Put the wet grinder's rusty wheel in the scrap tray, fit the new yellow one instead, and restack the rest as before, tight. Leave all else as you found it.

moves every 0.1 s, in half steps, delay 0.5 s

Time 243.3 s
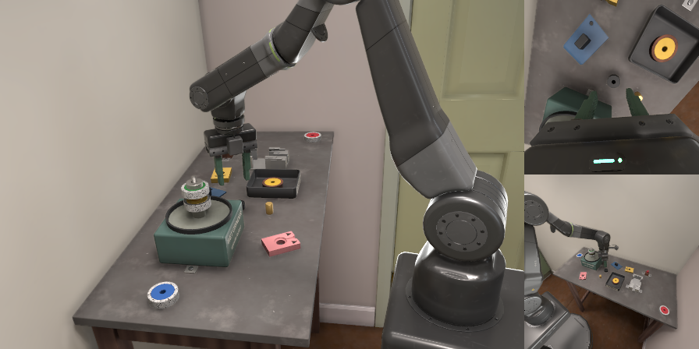C525 R477616481498600502595501530053e534502428

hold
R502508498500500500496
R502520498
R502532498500498500500
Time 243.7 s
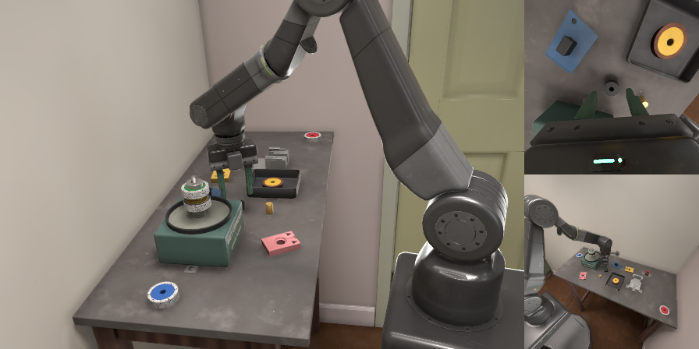C525 R477624482501600500598499522053e529506432

R500538498
R502534498
R502522498
R502510498
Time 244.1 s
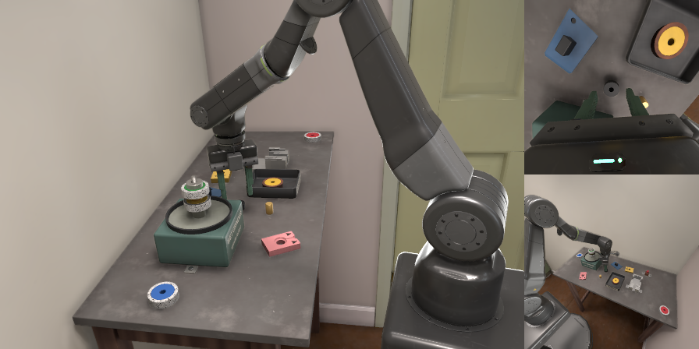C525 R477626482501600500598499522053e528507433

hold
hold
hold
R502498500500500502474
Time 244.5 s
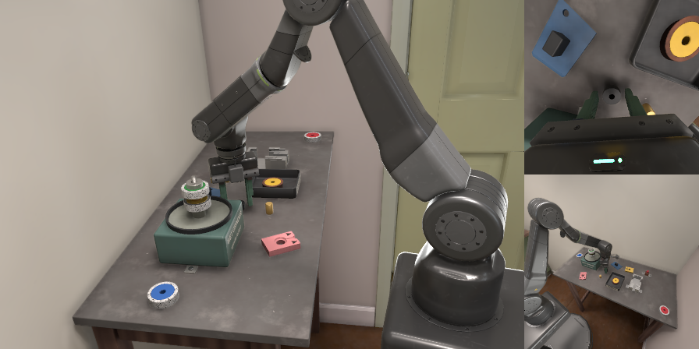C525 R477633481501600500597499523049e524509435

hold
hold
hold
hold
hold
